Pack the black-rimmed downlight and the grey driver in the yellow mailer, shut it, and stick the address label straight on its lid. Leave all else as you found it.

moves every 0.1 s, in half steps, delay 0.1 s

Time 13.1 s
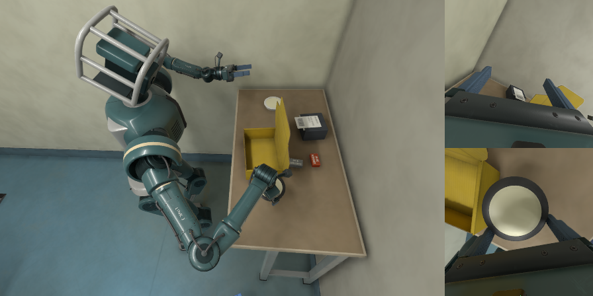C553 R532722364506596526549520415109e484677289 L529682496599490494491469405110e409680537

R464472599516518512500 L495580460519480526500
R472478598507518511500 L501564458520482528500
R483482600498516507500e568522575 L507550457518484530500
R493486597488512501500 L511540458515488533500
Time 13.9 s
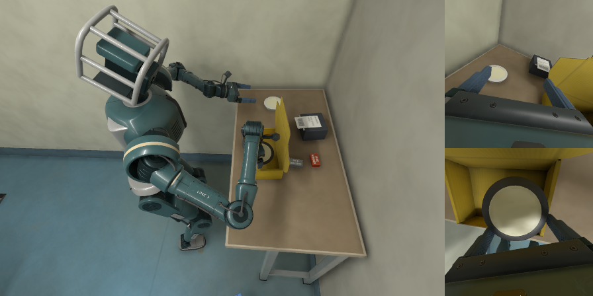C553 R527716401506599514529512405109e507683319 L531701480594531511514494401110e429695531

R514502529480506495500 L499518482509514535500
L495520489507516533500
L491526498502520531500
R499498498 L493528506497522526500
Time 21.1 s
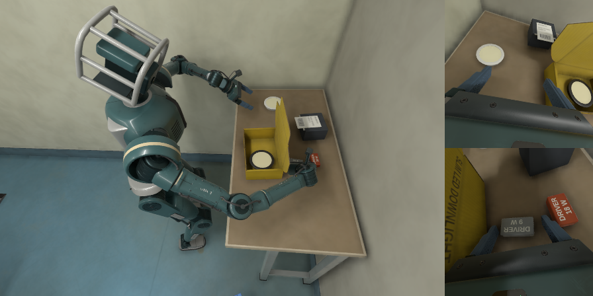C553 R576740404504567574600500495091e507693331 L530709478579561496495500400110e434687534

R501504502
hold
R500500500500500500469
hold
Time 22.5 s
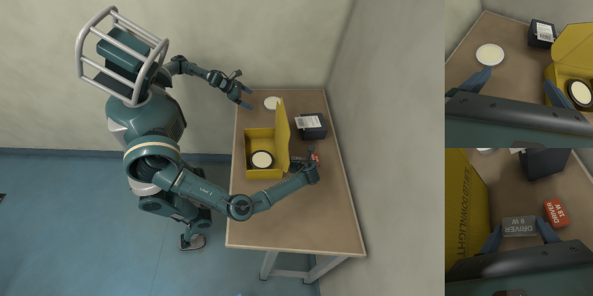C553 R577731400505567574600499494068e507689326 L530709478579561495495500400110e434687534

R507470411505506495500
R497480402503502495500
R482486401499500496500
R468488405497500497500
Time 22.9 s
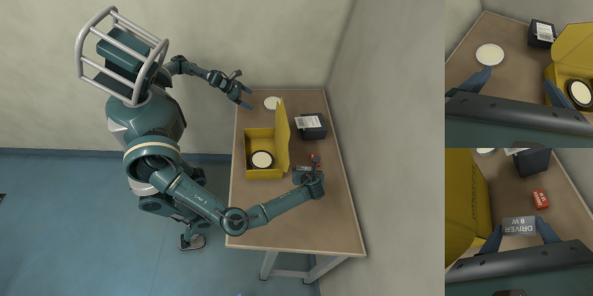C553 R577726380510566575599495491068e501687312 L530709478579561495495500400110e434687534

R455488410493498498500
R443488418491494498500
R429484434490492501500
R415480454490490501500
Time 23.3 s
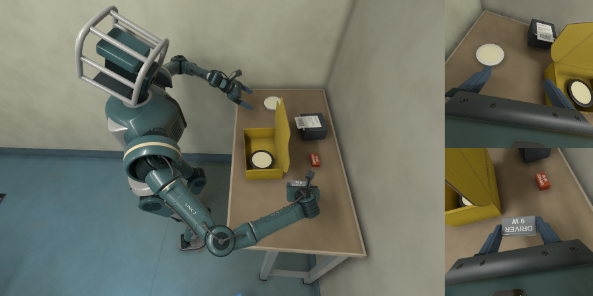C553 R565723363509570571600493494068e490683297 L530709478579561495495500400110e434687534

R407478485490486501500
R407476515490486501500
R414480544492486502500
R424484564496488501500
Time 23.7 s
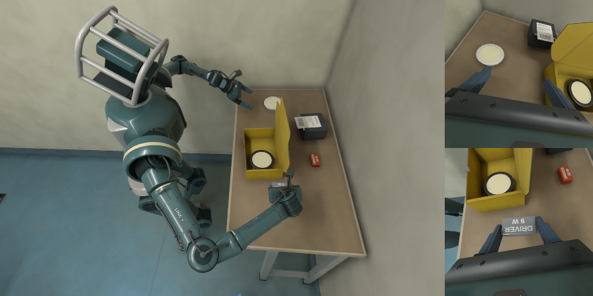C553 R545718365502575566600493504068e481677288 L530709478579561496495500400110e434687534

R439488581501492502500
R451492590502494501500
R464494597505496503500
R477496601507500502500
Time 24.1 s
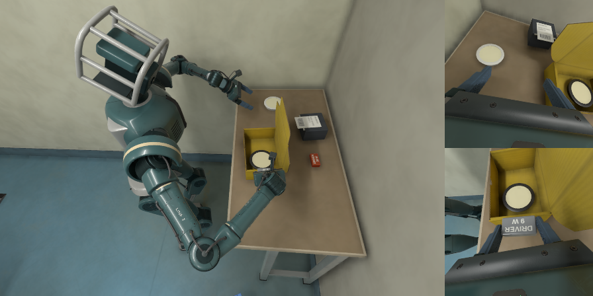C553 R534716383498574567599495509068e484680291 L530709478579561496495500400110e434687534

R488500603507502502500e546526548
R494502603507504502500
R503500603507506502500
R507502604507506504500
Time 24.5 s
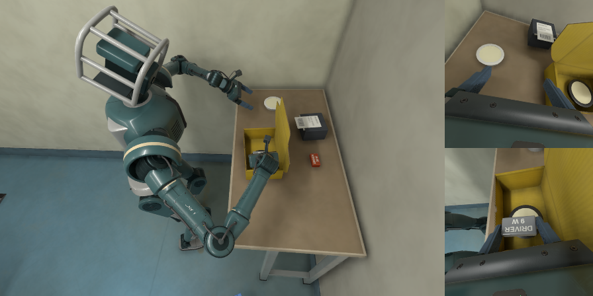C553 R533717405498571571600496506068e495686303 L530709478579561496495500400110e434687534

R511502603505506505500
R513500602505508503500
R515500602505508503500
R515498593505508503500
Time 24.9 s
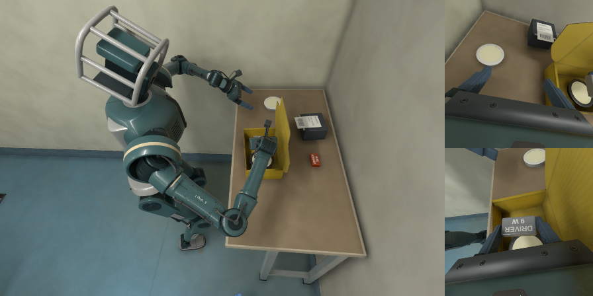C553 R536717427500568573600499501068e504691320 L530709478579561496495500400110e434687534

R507498558
R503498520502502499500
hold
R499500498
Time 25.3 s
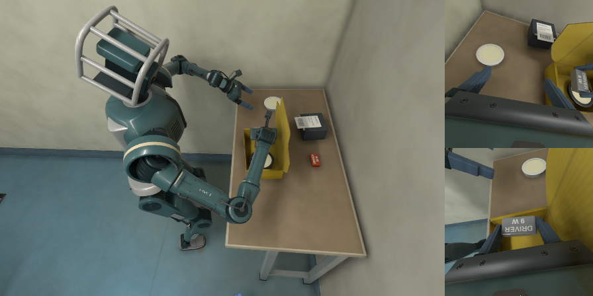C553 R537717435501567574600500499068e506692326 L530709478579561496495500400110e434687534

R500506500
R499536498
R499568498
R499586498
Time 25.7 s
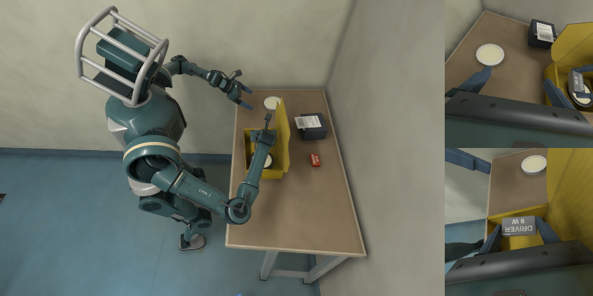C553 R537724434501567574600500499068e504695326 L530709478579561496495500400110e434687534

R499584498
R499572498
R499554498500500500511
R499530498
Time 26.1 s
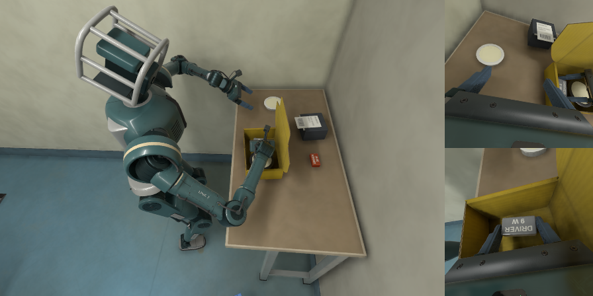C553 R536738434501567574600500499070e501700327 L530709478579561496495500400110e434687534

R500510500
hold
hold
hold
R501460487 L519494476494510508500
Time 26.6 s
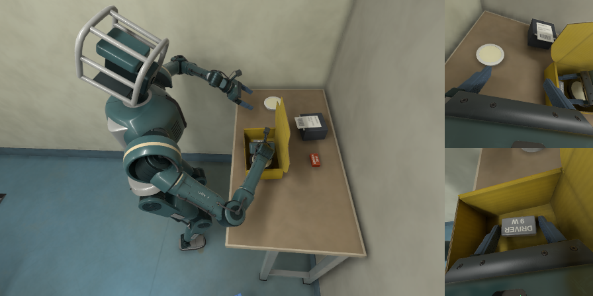C553 R536740434500567575600500499079e501701327 L530709478579561496495500400110e434687534

R500420475 L537488451485520514500
R499402467 L546482438481524515500
R495414458502500499503 L544484439481524515500
R492438440512502499500 L544482441481526515500
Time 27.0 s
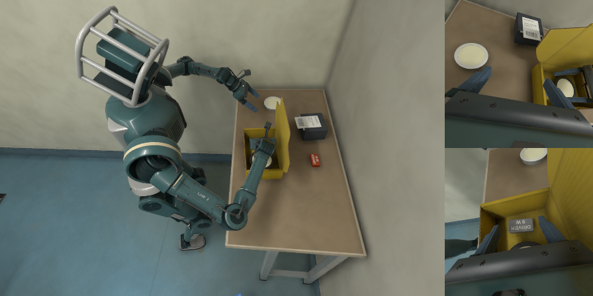C553 R536723428501567575600500499081e502694320 L539706467570568476480487403110e446687529

R487466419522502498500 L542482441481526515500
R477482405527504501500 L543482443479524514500
R468482403528506503500 L544484449481522513500
R459476408528510503500 L552492463488514507500
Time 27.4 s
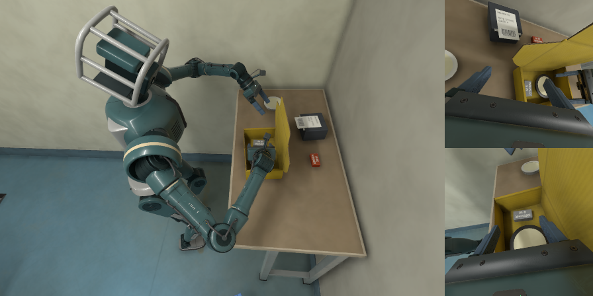C553 R532717411503554584600500496082e492693305 L547703456558570457467472410110e456687524

R459470416528516503500 L554500479
R467468430526522503500 L535504491500500500500
R475470445524526506500 L512502499
R487476458520530507500
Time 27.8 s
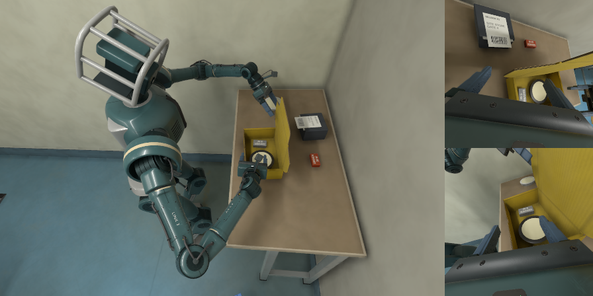C553 R524710393517535592598505480082e470681283 L555703452554570453464468412110e465687517

R498484468516534506500
R505492474512536507500
R508498477513534509500
R512500482513534511500
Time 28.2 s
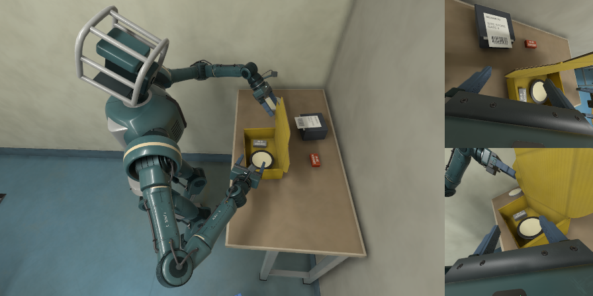C553 R524708387538528588589514457082e463673279 L555703452554570453464469412110e465687517

R517504485511534511500
R523506492508532514500
R528510495507528517500
R538510488500526516500
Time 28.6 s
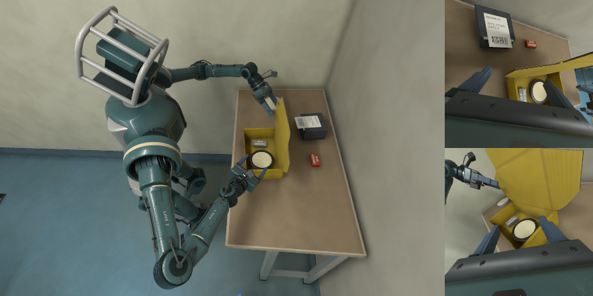C553 R529709385555527579575526439082e465670279 L555703452554570453464469412110e465687517

R546510477492524517500
R551504472486522518500
R549498474482522519500
R546494479480520518500
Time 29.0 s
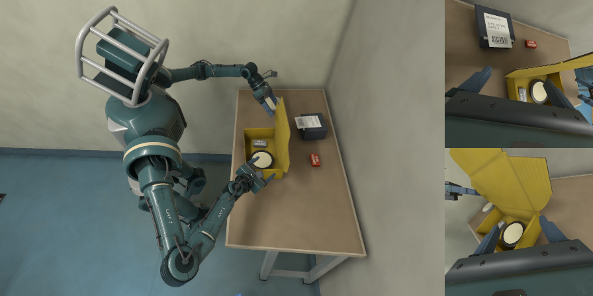C553 R538710380563539568562529427082e468668280 L555703452554570453464469412110e465687517

R534492487477512521500
R523490492474506526500
R522480488475506530500
R528474482477506529500
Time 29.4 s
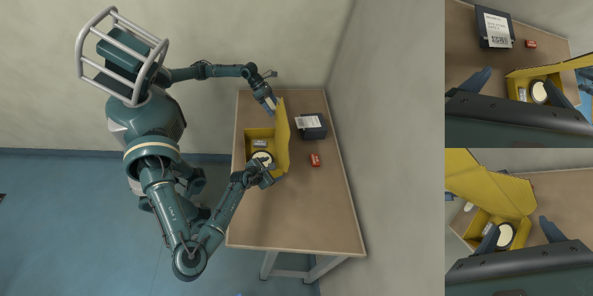C553 R546708377558563552549523416082e477666283 L555703452554570453464469412110e465687517

R540482487486504518500
R548494495
R535500501
R513500501500500500500
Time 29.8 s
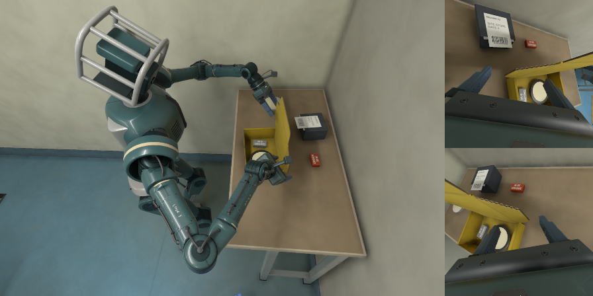C553 R554705375554570547546522414082e482665286 L555703452554570453464469412110e465687517

hold
hold
hold
hold
R505502519 L505500480
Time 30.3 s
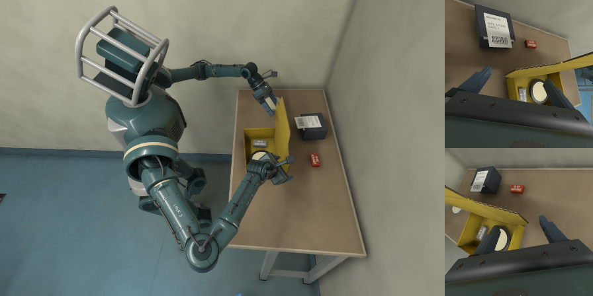C553 R554705375554570547546522414082e483666287 L555703452554570453464469412110e465687517

R510502537 L508502459
R506504540497504497500 L505506455505498497500
R497504534494508493500 L495508464511496493500
R482506526490512492500 L480510472516494490500
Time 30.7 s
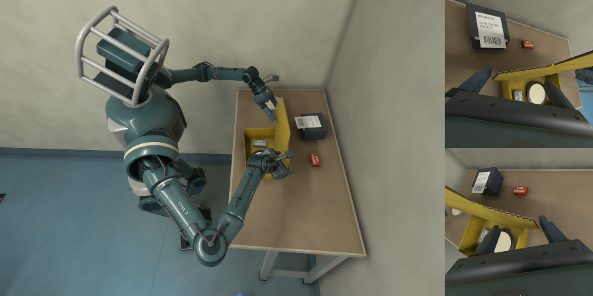C553 R555706382557570543544518412083e489668292 L556704444557570457465473410110e469688514

R473508524488514493500 L470512475519494487500
R469508531488514493500 L467512468520496489500
R469508537490514492500 L467512461518494489500
R476510535491518496500 L476514465514490492500
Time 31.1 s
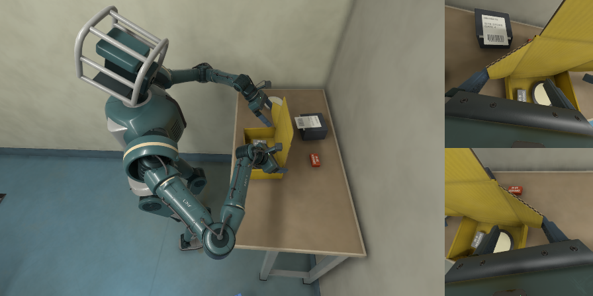C553 R549707386566570527533506406083e496671298 L550706440566570473469492405110e469689513

R484510525493524498460 L485514481511482495460
R488508518496528499460 L494512491508476498460
R492508510496530499460 L498510499506472500460e518516466
R497506505498532501460 L499506502502468501460
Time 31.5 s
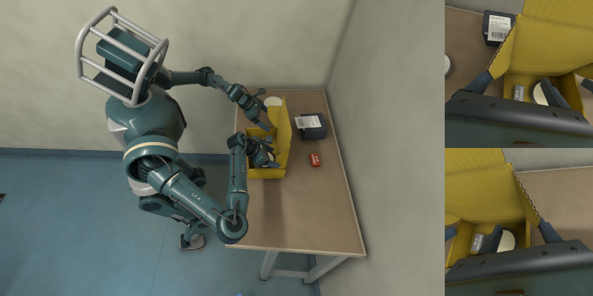C553 R547708389570570512516501401068e502674306 L548708438571570487483499401092e472690509

R498504499500534500460 L498506509500466500460
R497504497500534500460 L499506513500466500460
R497504495501532502460 L499506513501468502460
R497504497501520502464 L498504507499480502460
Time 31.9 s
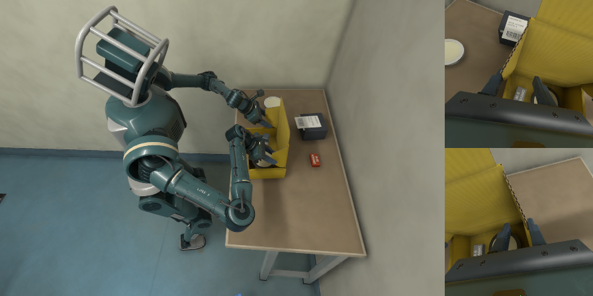C553 R546709389571570492489500401027e508678318 L548708441572569508510501401052e476693501

R499502498 L499504502498492501460
L500502500500498500460
L502502499500500500466
hold
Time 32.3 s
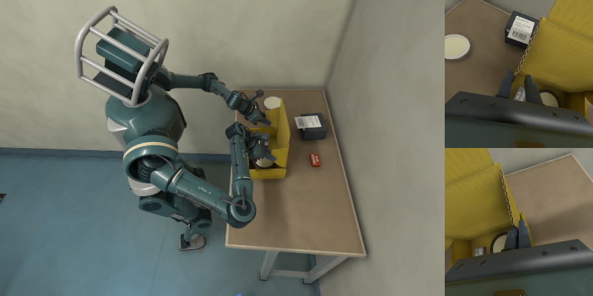C553 R546709389571570490486500401002e509678319 L547709441571570510514500401016e476693500

hold
hold
R500502500498502501500
R499504498497502497500 L499502504501498498500
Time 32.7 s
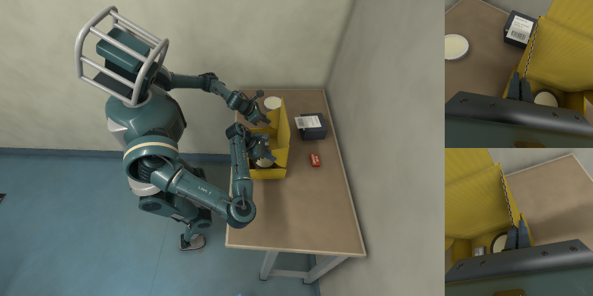C553 R546709389571570490486501401002e509678319 L547709440571570509513500401002e476693500

R493512498498502484500 L493510504500498485500
R487518497499500471500 L486516504501498471500
R482522496497502466500 L483520505501498467500
R484522496497502466500 L485522504501500467500
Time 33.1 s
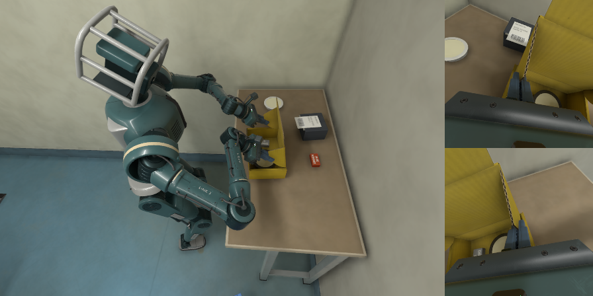C553 R544711389582556491487503401002e508681319 L545711441583556509512497401002e471697504

R484524496497500466500 L487522506501500467500
R486524493495498466500 L487522506503502466500
R488526493495496466500 L488524507505504465500
R490526492493496467500 L490524509505504465518
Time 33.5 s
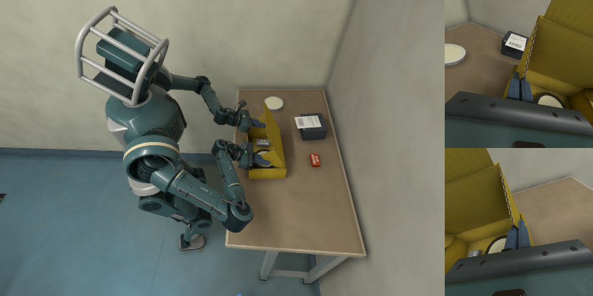C553 R541716388594533494492504400002e506687319 L542716441594532506507496400002e462703508

R490526492493494467500 L492522510508506467500
R492524492492494471500 L494520510507506471500
R495514495495496483500 L494514502504504482500
L498506499502502493500
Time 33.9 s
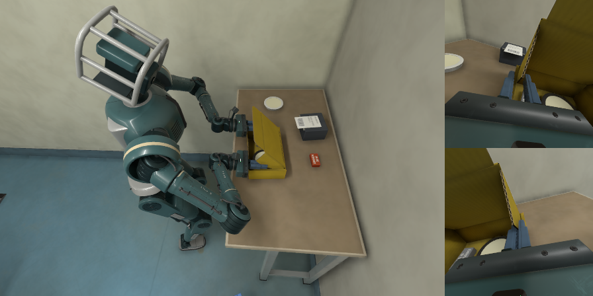C553 R539720387599513497497501400002e504690320 L540720442599513502502498400020e456706510

R500502500
L500500500
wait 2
L471496499
L444494498
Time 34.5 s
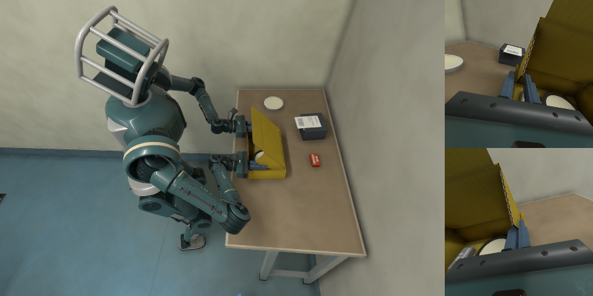C553 R539720387599513497497501400002e504690320 L540720442599512502502499400020e455706511

L433494503
L440494510498500501540
L456496530486506504540
L476498548475512507540
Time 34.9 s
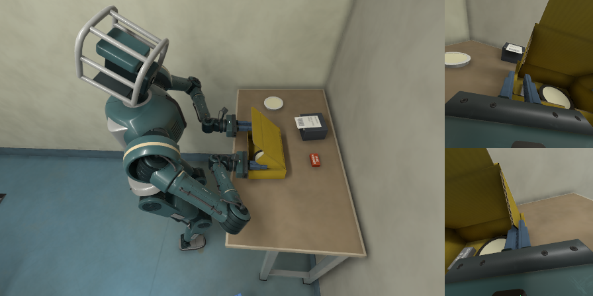C553 R539720387599513497497501400002e504690320 L526718444599513501501497400025e447706517

L494498555470512510540
L510496551466508513536
L522496544467506515500
L530496535469506516500
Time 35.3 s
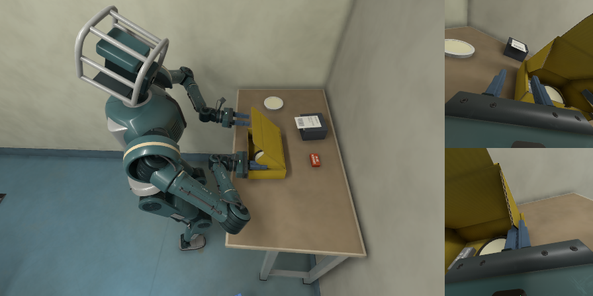C553 R539720387599513497497501400002e504690320 L526718455597520490495474403061e438695528

L536494528470506518500
L541492520470504520500
L541490514471504522500
L540486510471504522500
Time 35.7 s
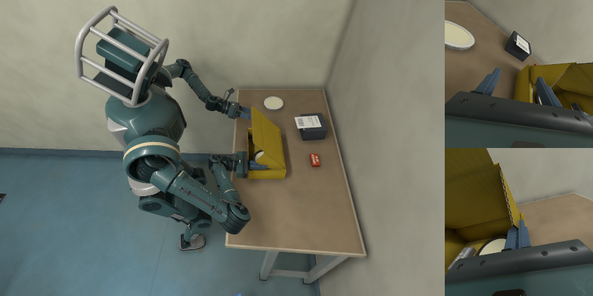C553 R539720387599513497497501400002e504690320 L533717460594529482496456411075e438690531

L537478509470502520500
L536474505470500520500
L535468501471498522500e530458504
L533464499471496522500
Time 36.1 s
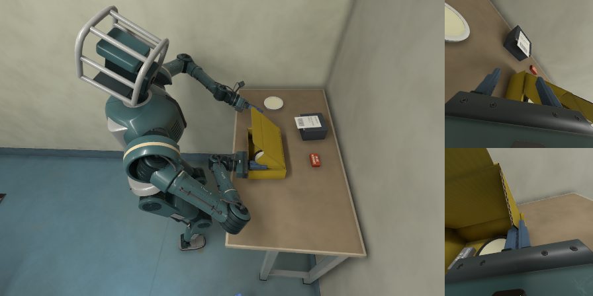C553 R539720387599513497497501400002e504690320 L542712462587540472505435424075e444681533

L530460496471494524500
L527460493474494526500
L523456486476492527500
L518458481479490528500
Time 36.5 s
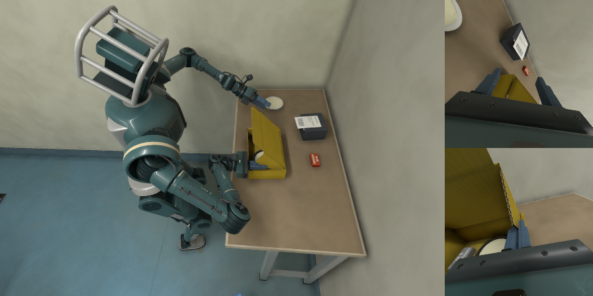C553 R539720387599513497497501400002e504690320 L548704461582548467519425437075e449674532

L512460474483490529500
L506464469485488531500
L500464463488488532500
L496466455488488532500
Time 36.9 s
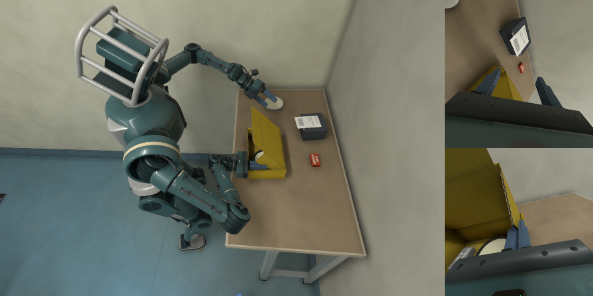C553 R539720387599513497497501400002e504690320 L551696456573560467540423450075e458668529

L493468450490486534500
L489470445492484533500
L488470441494484531500
L489470437493482529500
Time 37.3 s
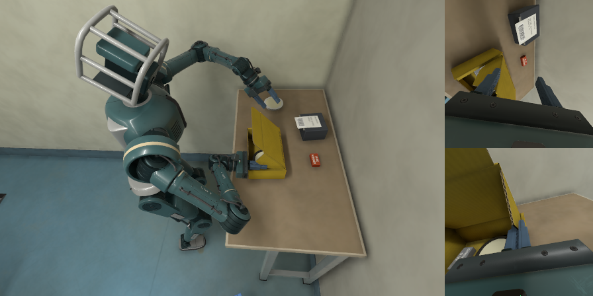C553 R539720387599513497497501400002e504690320 L549688445558575469565434462075e473660518

Re501500502 L490472430493478527500e552464440
L489474426492474525500e551464435
L490478422494472522500e547466429
L489482418495472522500
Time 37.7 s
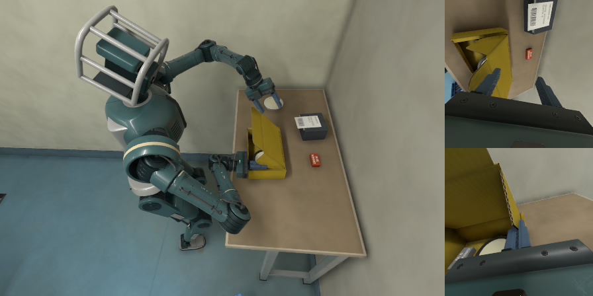C553 R539720387599513497497501400002e504690320 L547682430548584474582447478075e484653504

L486486415499470519500
L478492419501470518500
L470516450502482524500
L466538482502494532500
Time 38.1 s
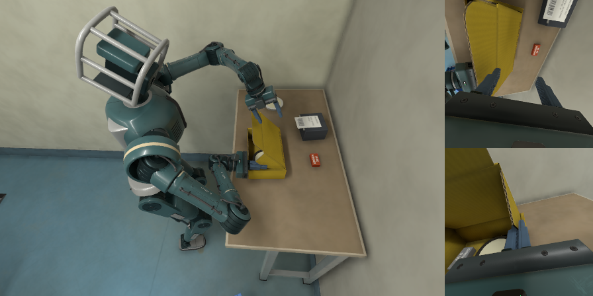C553 R539720387599513497497501400002e504690320 L543680412539590483591460497075e491648488

L469550500500500537500
L471552501500500537500
L480556501500502537500
L485562500500502539500
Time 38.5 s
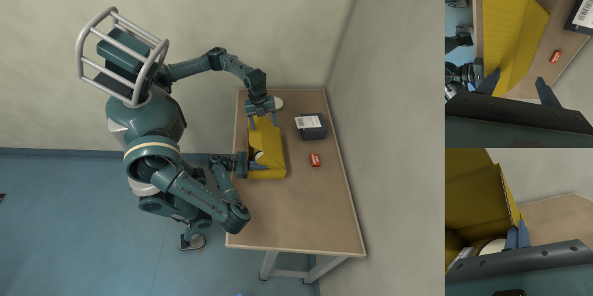C553 R539720387599511497497501400002e504691320 L537688412518597484598482498074e492652485

L498562501502502537500
L506558500501502535500
L513554501501500533500
L516550500500500531500
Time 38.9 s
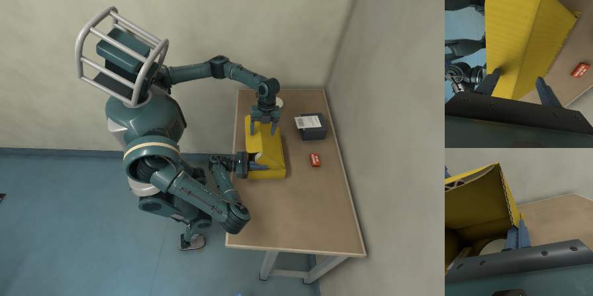C553 R539720387599511497497501400002e504691320 L536699412490598485599510497075e494658477

L521544501501500527500
R502500499499502504516 L521538501500500523500
L515528500499500513500
hold
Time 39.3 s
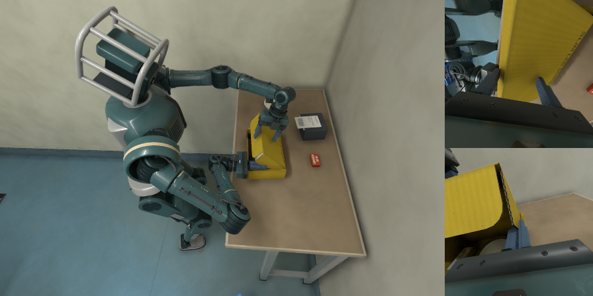C553 R539720387599512497497501400003e504691320 L539706412468594486595532498075e495661463

hold
R494502500e493508498
R459502501e476534496
R420500503e458564497
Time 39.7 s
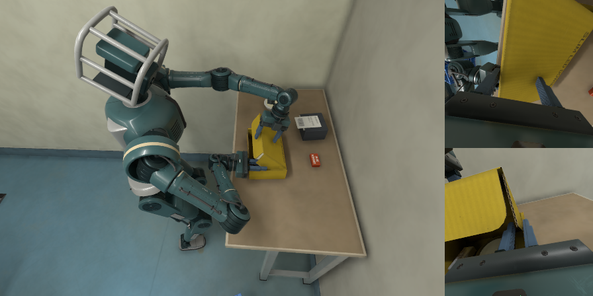C553 R538720387599513496496501400018e504691320 L539707412467593486594533498075e495661461

R402496503e446578500
R405492502e436580501
R442494499e452552498
Re479520497
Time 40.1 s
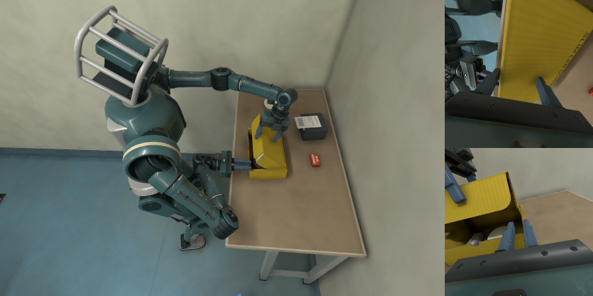C553 R518719388599514497497501400018e491708320 L539707412467593486595533498075e495661462

hold
R502502501
R505500495 L504512501499500498500
R520494468501498498500e481486451 L499522502501500487500
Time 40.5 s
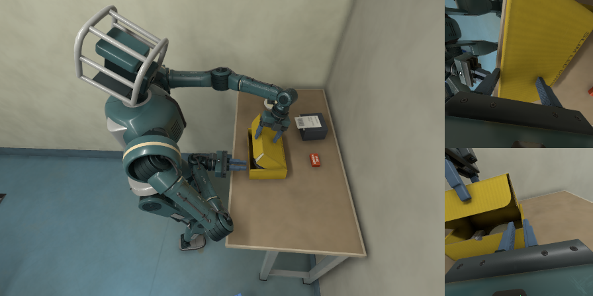C553 R517718388599513497496501400018e490708319 L539707412468594486595532498075e495661462

R537488438503496497500e457470408 L490532503501500473500
R550496423505498503500e457452400 L485540504499500467500
R558508422506504513500e473436416 L485542504498500463500e488518578
R559520433506512523500 L487544506500500463500
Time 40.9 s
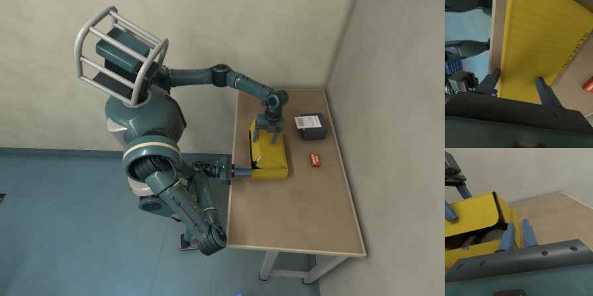C553 R524717377599513498498503400018e484702305 L538711412484598486599516498075e494664474

R551526449508516529500 L489542505501500465500
R542526464508520531500 L485536504
R538518473508522529500 L480528503498502501500
R536510478508522529500 L476528502500502506500
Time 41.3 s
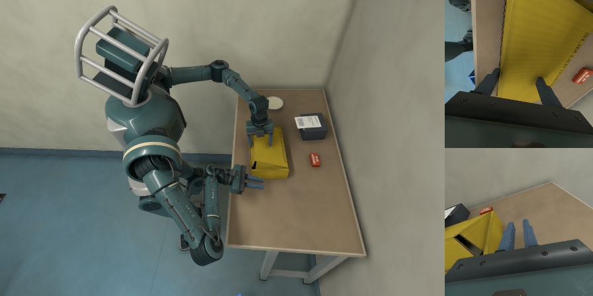C553 R536722365593535487484508402018e484693297 L534718412508599485600492498075e491667485

R534504481508520531500 L474530503500500500515
R533496485510518530500 L476536502500500494500
R533490491510518530500 L482540503501500487500
R522490496508512523500 L490530503499500488500
